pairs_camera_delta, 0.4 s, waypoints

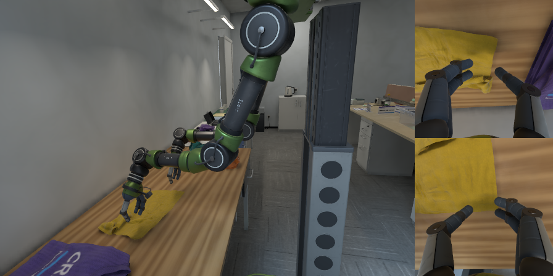R -181 220 1238, -10 96 27, 29 -23 93, 38, tips 0 -28 145, 12 27 146, -12 27 147. L -303 313 941, -9 95 31, -42 25 -87, 39, tips 0 29 146, 12 -27 147, -12 -27 147. Base. Camera 1411, -6 -96 -27

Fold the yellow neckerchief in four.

R: position x=+27 y=+27 z=+0 rotation rx=+0.3 ry=+1.3 rz=-6.2 grip=+1 thumb thumb_x=+0 thumb_y=-1 thumb_z=+0 index index_x=+0 index_y=+0 index_z=+0 middle middle_x=+0 middle_y=+0 middle_z=+0 | L: position x=+22 y=+26 z=-1 rotation rx=-1.7 ry=+0.9 rz=-5.6 grip=+1 thumb thumb_x=+0 thumb_y=+0 thumb_z=+0 index index_x=+0 index_y=+0 index_z=+0 middle middle_x=+0 middle_y=+0 middle_z=+0 | base forward=+0 left=+0 turn_left=+0.0
